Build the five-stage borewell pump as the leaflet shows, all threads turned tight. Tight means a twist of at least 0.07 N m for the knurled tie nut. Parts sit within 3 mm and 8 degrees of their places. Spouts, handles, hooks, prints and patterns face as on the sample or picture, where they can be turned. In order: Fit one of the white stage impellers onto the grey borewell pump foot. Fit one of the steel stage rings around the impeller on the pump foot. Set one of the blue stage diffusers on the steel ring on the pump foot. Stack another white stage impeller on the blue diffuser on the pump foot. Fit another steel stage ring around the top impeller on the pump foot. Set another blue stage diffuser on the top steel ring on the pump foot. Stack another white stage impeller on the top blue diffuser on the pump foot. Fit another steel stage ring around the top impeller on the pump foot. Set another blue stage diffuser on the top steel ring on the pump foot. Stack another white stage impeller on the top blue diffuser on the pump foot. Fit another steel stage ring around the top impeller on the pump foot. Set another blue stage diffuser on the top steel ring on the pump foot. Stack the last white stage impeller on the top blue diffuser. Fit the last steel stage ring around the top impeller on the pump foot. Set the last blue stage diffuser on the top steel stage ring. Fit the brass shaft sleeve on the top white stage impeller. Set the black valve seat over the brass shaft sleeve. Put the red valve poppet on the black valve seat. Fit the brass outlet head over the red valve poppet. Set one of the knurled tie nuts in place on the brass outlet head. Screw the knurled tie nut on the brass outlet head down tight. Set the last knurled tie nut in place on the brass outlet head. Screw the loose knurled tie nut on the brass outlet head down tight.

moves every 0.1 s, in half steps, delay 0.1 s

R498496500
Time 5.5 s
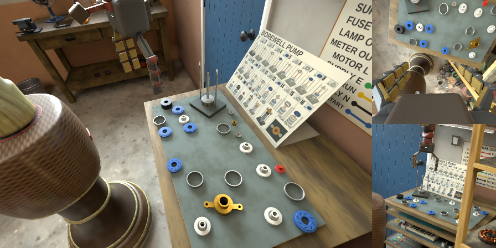C546 R468560349499600500559500419132e377438351

B502496500
B508485500
R500498498 B516471500
B522459500
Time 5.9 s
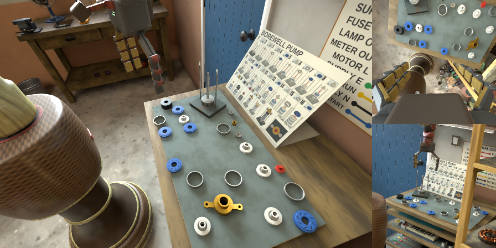C546 R471560348500600499559500419132e380438350

B526453500
B526453500
B523459500
B516470500
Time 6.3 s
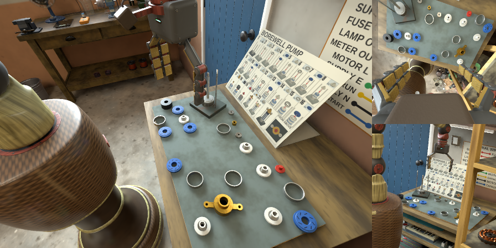C546 R493561337499600500559501419132e399438341

B508485500
hold
hold
hold
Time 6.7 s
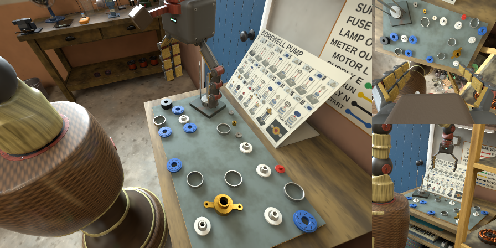C546 R497560335499600500559500419132e405438337

hold
hold
hold
hold
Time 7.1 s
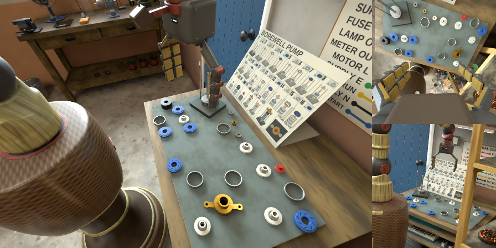C546 R498560335499600500559501419132e407438337

hold
hold
hold
R498486498500502500460
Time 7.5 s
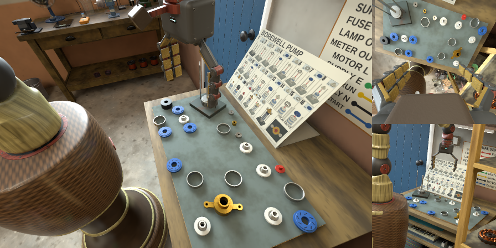C546 R497560335499600500559500419132e407438337

R497476494500502500460
R497482476500506500460
R498502456500510500500
R501530435500514500460
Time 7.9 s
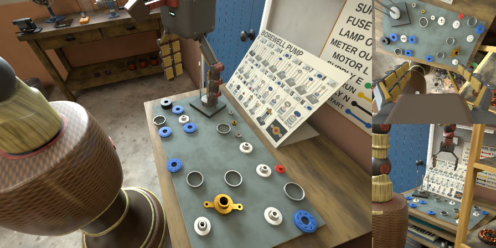C546 R497557333499600500557500418130e405438337

R503550423500518498460
R502566419500522498460
R500572419498526500460
R499576421498526500460
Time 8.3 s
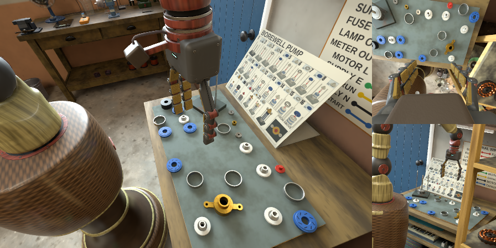C546 R498567318500600501546501411097e412440332

R499578425498528498460
R500580429498528498460
R500582431498526498462
R501586435498526498500
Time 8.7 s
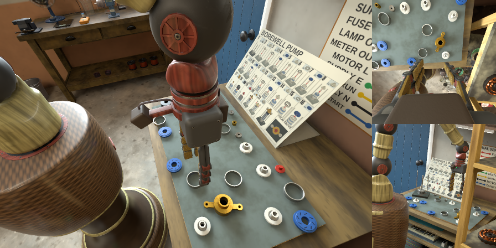C546 R499586300499600501525501403055e423446325

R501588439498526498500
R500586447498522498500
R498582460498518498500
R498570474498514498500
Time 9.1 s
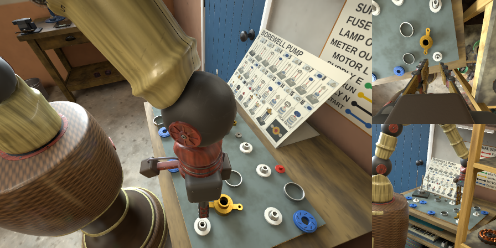C546 R500603289499600501510501400031e434455315

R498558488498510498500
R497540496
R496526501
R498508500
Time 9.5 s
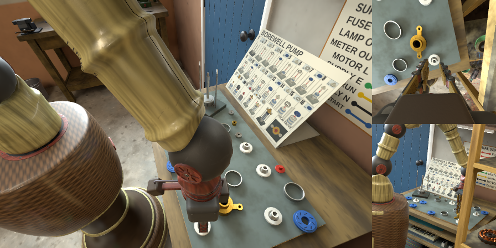C546 R500617285500600500502500400031e441463311

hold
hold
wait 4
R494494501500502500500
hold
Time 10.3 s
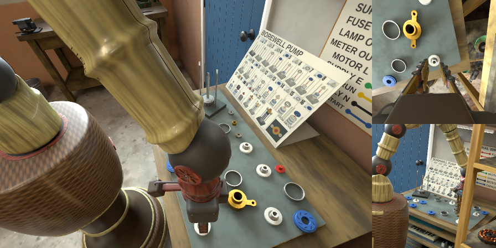C546 R500618286500600500502500400031e442463311

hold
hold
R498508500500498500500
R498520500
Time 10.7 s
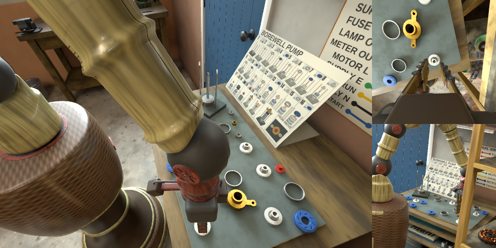C546 R499617286500600500502500400031e441463311

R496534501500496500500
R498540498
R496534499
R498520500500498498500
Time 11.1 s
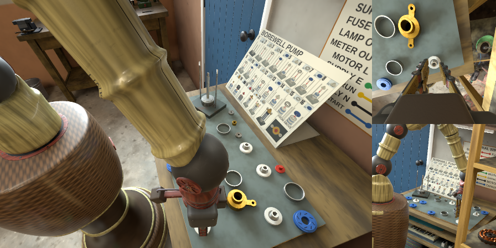C546 R499624285500600500504500400031e445467309

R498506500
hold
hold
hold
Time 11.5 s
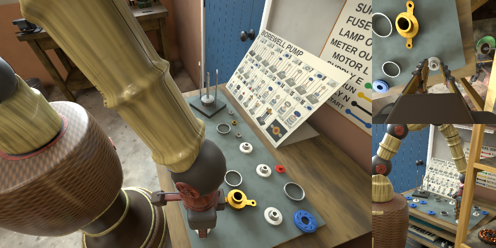C546 R499628285500600500505500400031e447469308

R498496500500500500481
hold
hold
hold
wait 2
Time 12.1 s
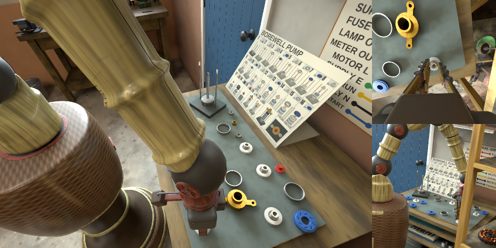C546 R499627285500600500505500400023e447469308

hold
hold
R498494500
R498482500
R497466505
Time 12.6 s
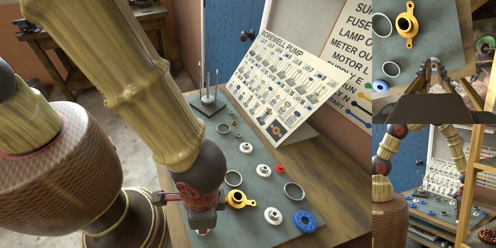C546 R499627285500600500505500400015e447469308

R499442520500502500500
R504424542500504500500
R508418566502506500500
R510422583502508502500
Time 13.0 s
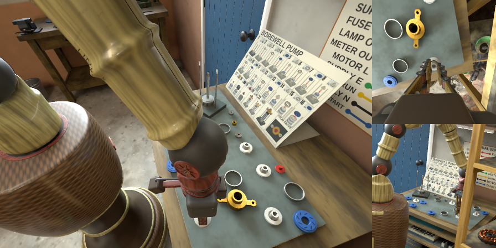C546 R500617289500600499503499400015e441462313

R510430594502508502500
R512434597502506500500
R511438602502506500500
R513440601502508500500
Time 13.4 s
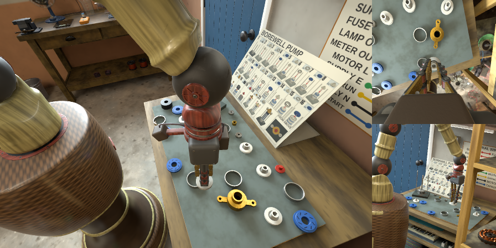C546 R502602308500600499498499400015e434454325

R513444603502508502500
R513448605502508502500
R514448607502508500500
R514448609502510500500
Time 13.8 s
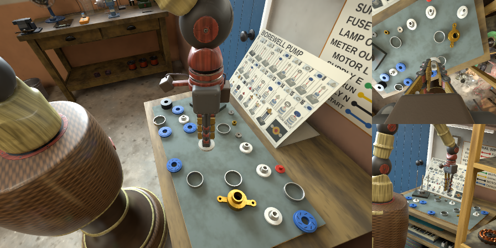C546 R506591329500600499492499400015e429449335

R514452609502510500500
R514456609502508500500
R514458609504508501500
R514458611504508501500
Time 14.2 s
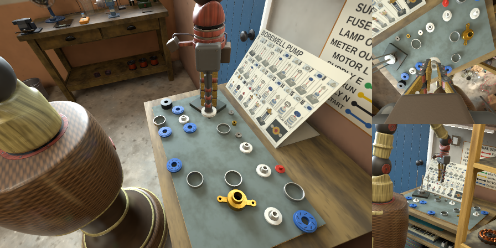C546 R509581352500600499486499401015e426447343

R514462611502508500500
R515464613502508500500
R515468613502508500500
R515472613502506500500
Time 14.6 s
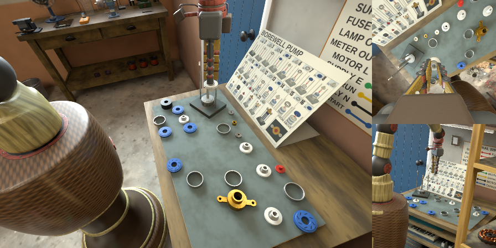C546 R512574372500600499481499402015e427447351

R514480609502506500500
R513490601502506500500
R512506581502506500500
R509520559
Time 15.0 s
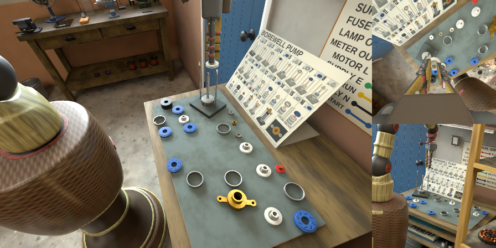C546 R516570398500600499475499403015e431450361

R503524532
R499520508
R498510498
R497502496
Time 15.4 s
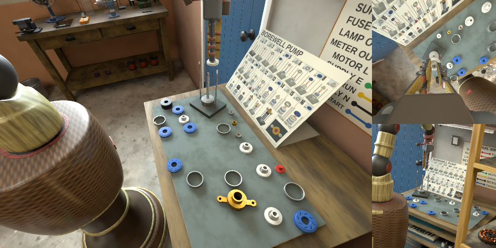C546 R517575407500600500474500403015e434453365

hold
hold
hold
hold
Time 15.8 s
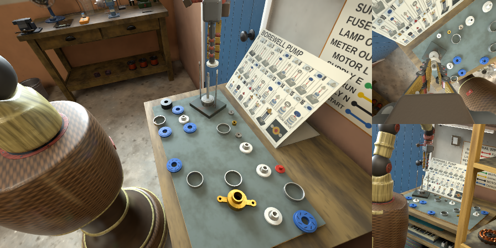C546 R517575407500600500474500403015e434454365

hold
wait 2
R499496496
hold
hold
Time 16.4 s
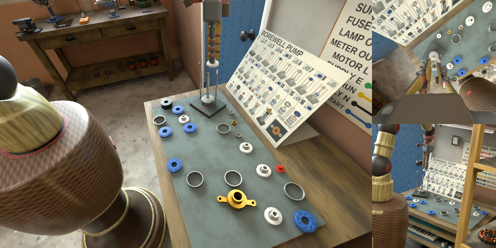C546 R517575407500600500474500403015e434454365

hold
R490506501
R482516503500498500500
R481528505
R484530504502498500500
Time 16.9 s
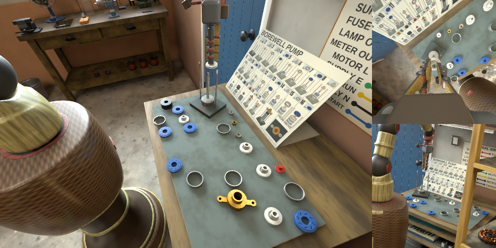C546 R516577407500600500474500403015e434454366

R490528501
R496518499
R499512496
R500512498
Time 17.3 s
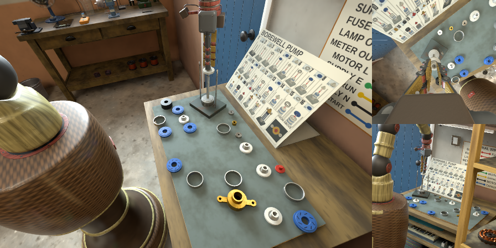C546 R514583408500600500475500403015e435455367

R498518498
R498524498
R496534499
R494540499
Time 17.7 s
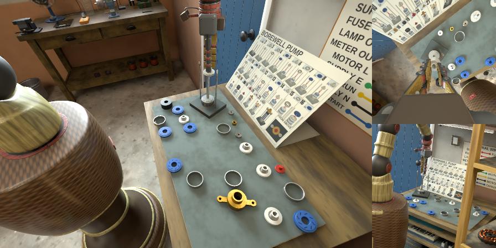C546 R515585408501600501475501403016e436456367

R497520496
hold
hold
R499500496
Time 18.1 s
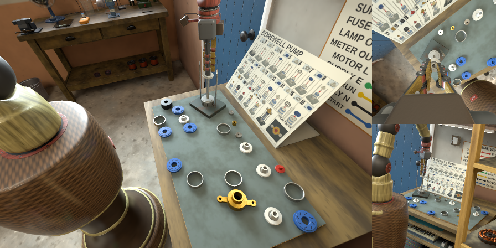C546 R514588408501600501475501403015e437458368

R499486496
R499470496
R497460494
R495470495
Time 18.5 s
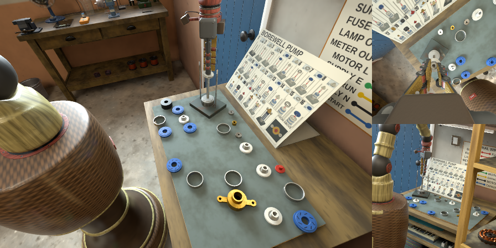C546 R514588408500600500475500403015e437457367

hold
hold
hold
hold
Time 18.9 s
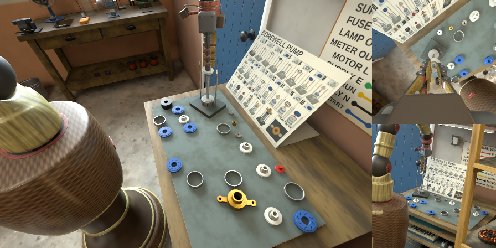C546 R514583407500600501475501403015e435455366

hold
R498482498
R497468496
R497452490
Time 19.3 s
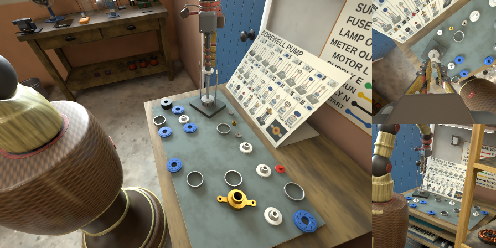C546 R514583408500600500475500403015e435455366

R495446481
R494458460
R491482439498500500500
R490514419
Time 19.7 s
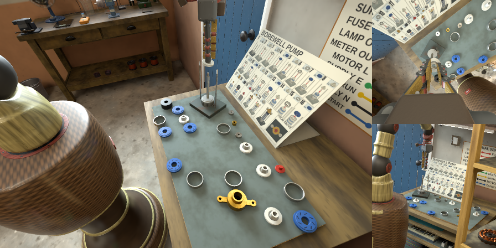C546 R514574405500600501475501403015e430451363

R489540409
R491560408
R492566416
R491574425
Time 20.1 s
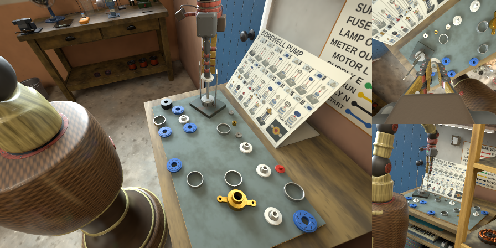C546 R511580386500600501475500403015e430450356

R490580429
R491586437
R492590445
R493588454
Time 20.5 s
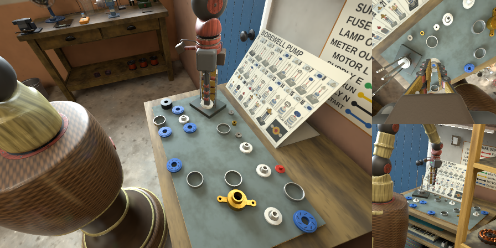C546 R510598371500600500475500403015e436455352

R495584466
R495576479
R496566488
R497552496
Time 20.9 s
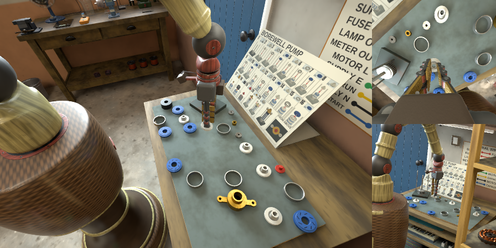C546 R509614364499600500475500403015e446463351

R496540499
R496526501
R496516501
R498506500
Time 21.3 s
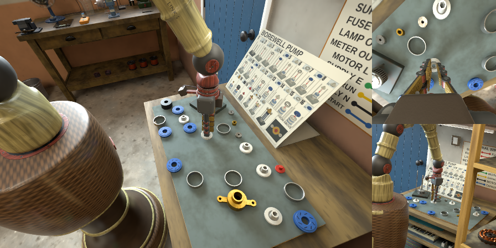C546 R509625363500600500475500403015e451469351

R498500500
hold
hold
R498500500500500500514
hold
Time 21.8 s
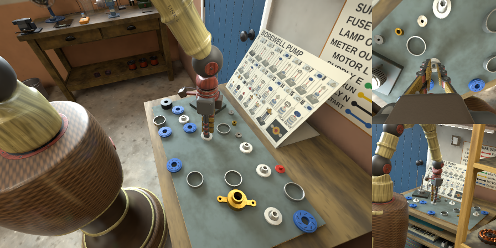C546 R509627363500600500475500403015e451470351

hold
hold
hold
hold
hold
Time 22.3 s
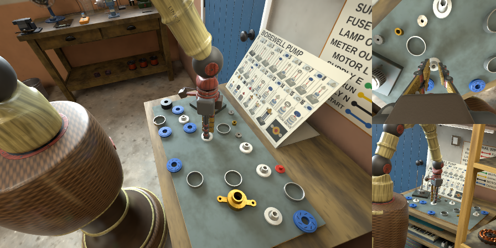C546 R509628363500600500475500403028e452470352

hold
R496496501
R492498503
hold
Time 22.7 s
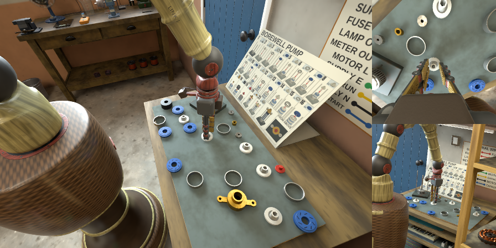C546 R509627363500600500475500403029e452470351

hold
hold
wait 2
R496496501
R496496503
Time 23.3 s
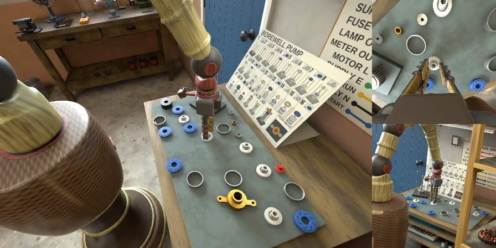C546 R508628363500600500475500403029e451470352

hold
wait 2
R498496498500502500500
R498496498500506500500
R500496500500512500500
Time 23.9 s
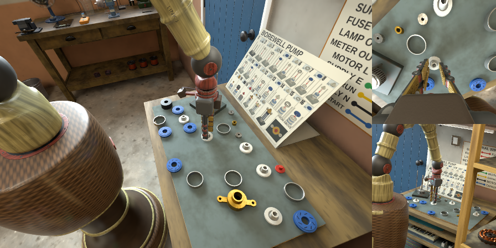C546 R508628363500600500475500403029e451470352

R500498500500516500500
R500498500500514500500
R500498500500510500500
R498496500
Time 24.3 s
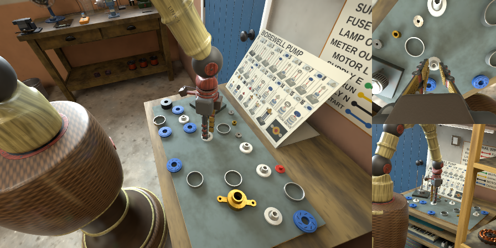C546 R508628363500600500467500406029e452470352

hold
hold
hold
R498496500500500498483
hold
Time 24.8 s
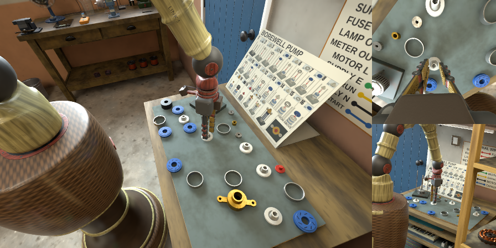C546 R508628363500600500464500407029e452470352

R498496500500500500500
hold
hold
hold
